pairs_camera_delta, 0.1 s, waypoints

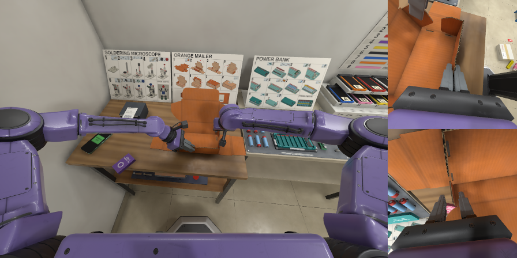R 134 2 696, 0 22 98, -100 -4 0, 32. L -12 91 650, 67 48 57, -3 78 -62, 7. Base. Head 0 52. Camera 1436, 0 -62 -78

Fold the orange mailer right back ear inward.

R: position x=-1 y=+3 z=+2 rotation rx=+1.8 ry=+0.8 rz=+0.7 grip=-32 | L: position x=+4 y=-3 z=+3 rotation rx=-3.4 ry=+1.3 rz=+1.7 grip=-7 | base forward=+0 left=+0 turn_left=+0.1 | head pan=+0.7 tilt=-0.3
